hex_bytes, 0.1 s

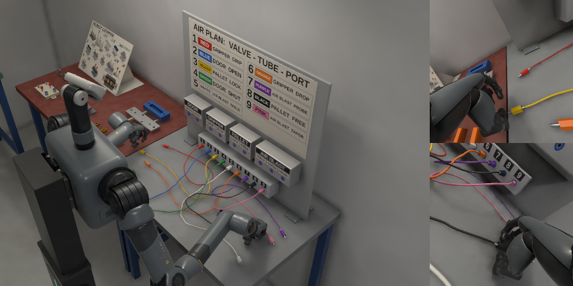R 149 1487 1216, 0 100 1, 61 -1 79, 13, tips 18 26 107, 26 67 109, 6 44 75, -13 40 67. L -357 1437 1745, 2 100 0, -42 0 -91, 9, tips 17 -28 107, 26 -64 109, 6 -44 75, -13 -40 67. Base. Camera 1485, 0 63 77, 100 0 0

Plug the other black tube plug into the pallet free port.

800800800800800800E168008287F48017DD7FC800800800800800800800800800800800800E84800800800800800800800800800800800800800800800
